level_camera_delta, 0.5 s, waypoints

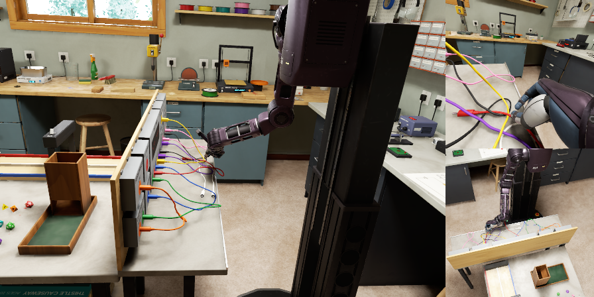R -35 571 1309, -45 83 33, 55 -4 83, 0, tips 14 32 103, 14 48 104, 5 36 62, -8 34 55, -18 33 49. Base. Camera 611, 2 38 93, 100 -6 0

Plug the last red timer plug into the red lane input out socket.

R498526507502512498505t499495501i499503502m500500501r500500500l500500500
